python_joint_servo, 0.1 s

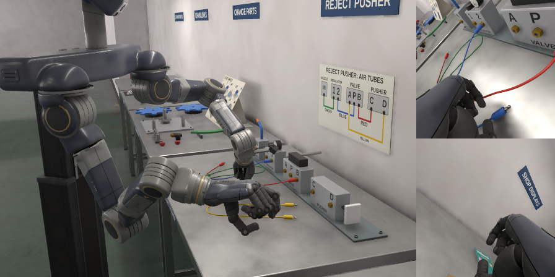R joints -7 26 37 104 33 -68 -53, 591 -281 228, 61 0 -79, 75 31 58, 14, tips 17 26 106, 17 67 107, 6 44 75, -10 40 66, -22 39 59. L joints 68 77 -120 102 51 -97 154, 349 401 32, 1 0 -100, 29 -96 0, 11, tips 17 -29 107, 18 -65 108, 6 -43 74, -10 -40 66, -21 -39 60. Torso joints 652. Base. Camera 802 -1098 631, -36 90 -25, 93 36 -4
right.servo_j([-0.124, 0.449, 0.639, 1.819, 0.573, -1.189, -0.932])
right.gripper.move(0.014)
right.move_thumb(0.017, 0.026, 0.106)
right.move_index(0.017, 0.067, 0.107)
right.move_middle(0.006, 0.044, 0.075)
right.move_ring(-0.010, 0.040, 0.066)
right.move_little(-0.022, 0.039, 0.059)
left.servo_j([1.179, 1.336, -2.100, 1.784, 0.883, -1.692, 2.683])
left.gripper.move(0.011)
left.move_thumb(0.017, -0.029, 0.107)
left.move_index(0.018, -0.065, 0.108)
left.move_middle(0.006, -0.043, 0.074)
left.move_ring(-0.010, -0.040, 0.066)
left.move_little(-0.021, -0.039, 0.060)
torso.move(0.652)
base.move(0.000, 0.000, 0.000)

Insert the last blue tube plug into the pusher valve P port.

right.servo_j([-0.123, 0.448, 0.639, 1.819, 0.573, -1.189, -0.932])
right.move_index(0.017, 0.068, 0.107)
right.move_little(-0.021, 0.039, 0.060)
left.servo_j([1.179, 1.321, -2.108, 1.769, 0.878, -1.680, 2.678])
left.move_thumb(0.017, -0.028, 0.107)
left.move_index(0.018, -0.065, 0.107)
left.move_ring(-0.010, -0.041, 0.066)
left.move_little(-0.022, -0.039, 0.059)
